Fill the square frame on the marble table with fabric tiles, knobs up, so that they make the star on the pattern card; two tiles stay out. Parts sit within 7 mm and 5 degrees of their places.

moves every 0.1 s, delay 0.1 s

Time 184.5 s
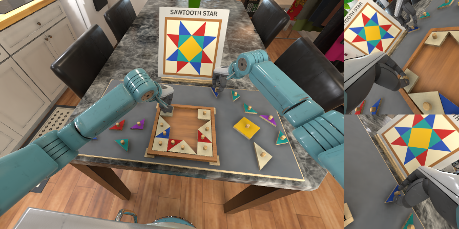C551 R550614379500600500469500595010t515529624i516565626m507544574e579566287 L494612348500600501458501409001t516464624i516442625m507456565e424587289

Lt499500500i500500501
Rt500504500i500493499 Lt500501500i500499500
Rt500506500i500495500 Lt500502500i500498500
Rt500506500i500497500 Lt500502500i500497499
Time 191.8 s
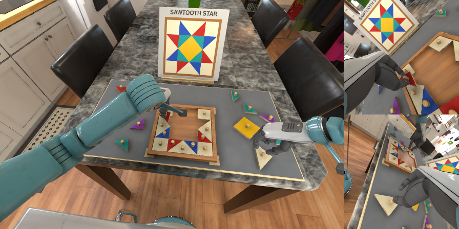C551 R572607302500600501416499554010t515529624i515564625m506543574e632554230 L495605337500600503493503400000t515464624i516442625m506455563e431589288

R507506499 L506502501500494500500t501490497i501509497
Lt501494498i501505498
Lt500495499i500504499m500500501
hold
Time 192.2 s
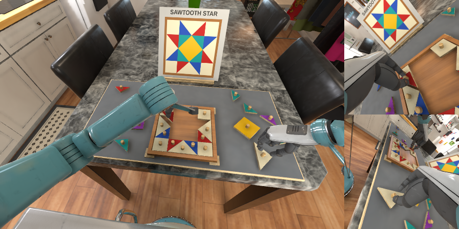C551 R574609301500600500416500553010t515529624i515564625m506543574e632554229 L496605337500600503499503400001t515464624i516442625m506455563e434589288

Lm500500502
R500503501 L499504500500501500500
R500507500 L497511500500503500500
R500510500 L497515500500503500500
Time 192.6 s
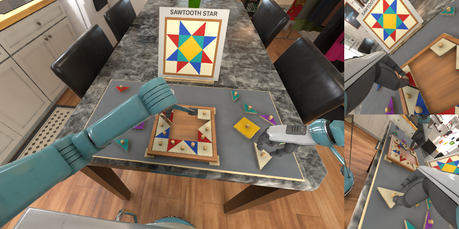C551 R574610301500600500416500554010t515529624i515564625m506543574e632554230 L496607337500600503497503400001t515464624i516441625m506455565e432590287

R500510500 L498514500500502500500
R500508500 L498511500
R500506500 L497507502
R500504500 L497504502
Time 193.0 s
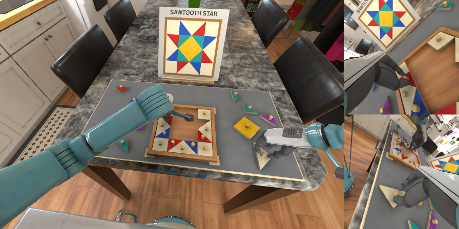C551 R574613301500600500416500554010t515529624i515564625m506543574e632556230 L495612337500600503495503400001t515464624i516441625m506455565e430591285

L498502501
Li501506498
Lt500493498i501508498m500500499
Lt501492497i502509497
L500500500500500500500t501490497i502510497
Lm500500499
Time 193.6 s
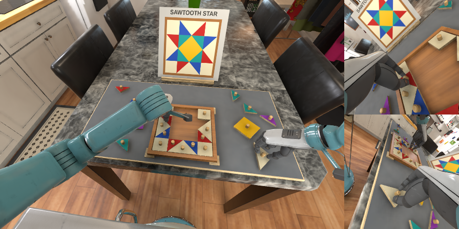C551 R574614301500600500416500554010t515529624i515564625m506543574e632556230 L495612338501600503495503400000t516464624i516442625m506455564e430591285

Li501510496
hold
Rt500502500i500497500 Lt500492497i501508497
Rt500505500i501495500 Lt500497499i501503499
Ri501495500 Lt500501500i500499500
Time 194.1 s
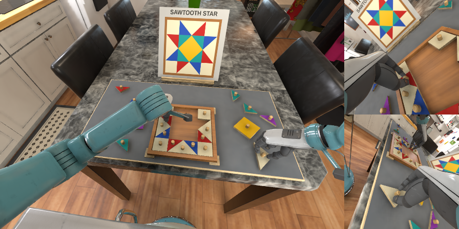C551 R574614301500600500416500554008t515530624i515563626m506543574e632556230 L495612337501600503495503400000t515464624i516442625m506455563e430591285

Rt500504500i501494500 Lt500501500i500499500
Rt500504500i500496500 Lt500502500i500498500
Rt500502500i500499500 Lt500502500i500498500
Rt500504499i500495498m500500499 Lt501506500i500495500m500500501
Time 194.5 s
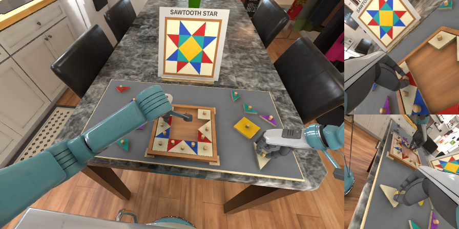C551 R574614301500600500416500554002t515534625i516558626m506543574e632556230 L495612337501600503495503400003t515466624i516440625m506455563e430591285

Rt500509497i501490496m500500497 Lt500506500i499496500m500501505
Rt501512496i502487495 Lm500501504
Rt501512496m500500497 Lm500501507
R500499500t501513496i502488496m500500497 Lt499500500
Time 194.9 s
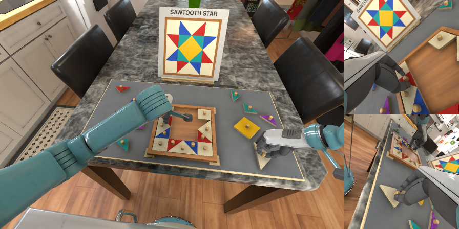C551 R574614301500600500416500554000t515535624i516557625m507544572e632556230 L495612337501600503495503400011t515472624i515435625m506456567e430591285

R500491500m500500497 L499495500t500499500m500500505
R499482500m500500497 L498490501500500501500
R496479503500503500500 L496486503m500500502
R491481507500507500500m500500497 L493487507500501500500m500500502
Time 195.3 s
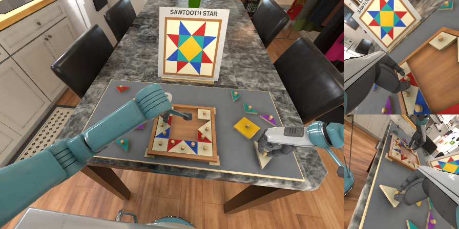C551 R574609301500600500416500554000t515535624i516557625m507544568e632554230 L494609338500600503495503400010t515471624i515435625m506457573e430590286

R482487514500513500500 L485491514499503500500
R473493520500519499500 L476495520499504500500
R465497526500525499500m500500497 L469497526500505500500
R461497530501529500500 L466497530500506500500
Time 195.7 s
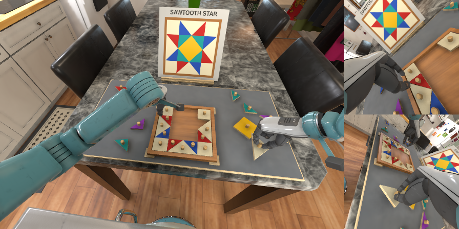C551 R565604308501600499429501571000t515535624i516557625m507544566e627562239 L487606344500600502490502400010t515471624i515435625m506457574e423587288

R458498532501531500500 L464498531499507500500
R458498533501531500500m500501498 L464499531499507500500
R458499533502531500500 L463499531500507500500
R458500532502531500500 L464499532500507500500
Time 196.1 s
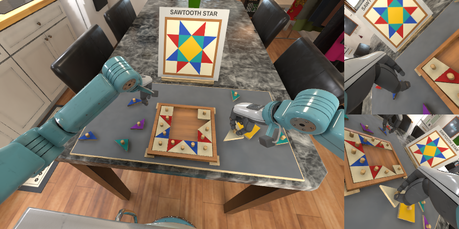C551 R548603321500600500466500594000t515535624i516557625m507545563e610577259 L472605357500600501480501402010t515471624i515435625m506457574e413582289

R458501532501531500500 L464500531500506500500
R458502532501531500500 L464501531500506500500
R458503532501531499500 L463502531500506500500
R458503531501531499500 L464502531500507500500
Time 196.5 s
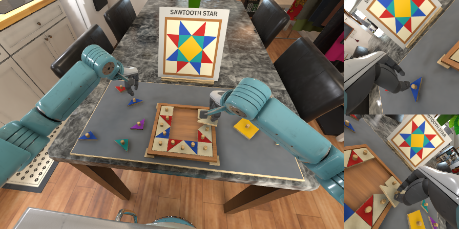C551 R531604335500600501511499599001t515535624i516557625m507545562e583582275 L456605370499600500471500404010t515471624i515435625m506457574e408576291

R462503528501528500500 L467502528500506500500
R467504524501524500500 L472503524500505500500
R477504517501517500500e462486513 L480506517500503500500
R485503511501511500500e478487510 L488508511500502500500
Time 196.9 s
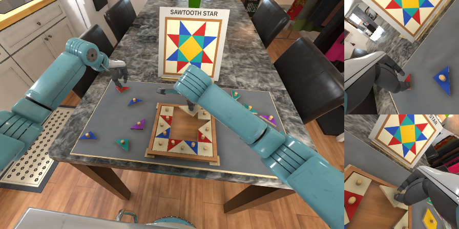C551 R516605346501600502547498588001t515535624i516557625m507545562e560578283 L443607381500600499463499407010t515471624i515435625m506457574e408571294

R493502505500505500500 L495506505
hold
R501501500500500500500
hold
